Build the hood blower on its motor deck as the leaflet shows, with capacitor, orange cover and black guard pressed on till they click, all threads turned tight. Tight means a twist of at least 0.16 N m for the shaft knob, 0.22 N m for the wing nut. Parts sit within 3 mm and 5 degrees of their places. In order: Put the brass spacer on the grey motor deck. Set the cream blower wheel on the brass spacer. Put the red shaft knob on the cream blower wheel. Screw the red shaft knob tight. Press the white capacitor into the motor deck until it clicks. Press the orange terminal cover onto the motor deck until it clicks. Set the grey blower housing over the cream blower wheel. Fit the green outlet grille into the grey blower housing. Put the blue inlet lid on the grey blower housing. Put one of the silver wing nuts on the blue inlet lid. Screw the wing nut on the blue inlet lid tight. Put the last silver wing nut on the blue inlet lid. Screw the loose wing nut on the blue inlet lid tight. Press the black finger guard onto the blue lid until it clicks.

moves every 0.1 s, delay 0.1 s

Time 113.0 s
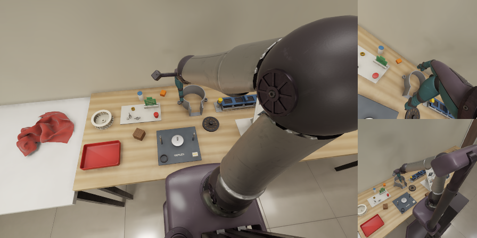C559 R504633369500600500488500599096t515488623i523606624m506606625r490540566l478539560e536527278

B453550500
B452551500
B453550500
B455548500
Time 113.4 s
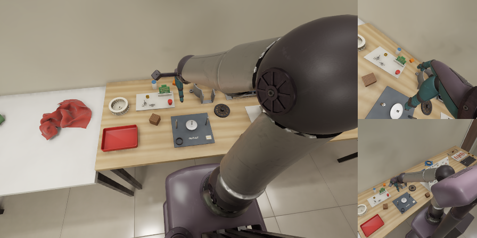C559 R504633369500600500488500599096t515488623i523606624m506606625r490540566l478539560e536527279

B459544500
B464538500
B471532499
B477524499
